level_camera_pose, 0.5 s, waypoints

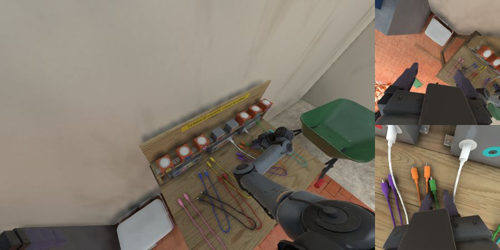R 455 761 422, -35 92 20, 50 0 86, 31. L -265 302 -67, 0 100 1, 53 0 85, 94. Base. Camera 780, 0 79 62, 100 0 0
R614690356465592520550500586031 L434575233500600501553500585094 B500500500

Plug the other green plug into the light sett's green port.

R610691356465592520550501586031
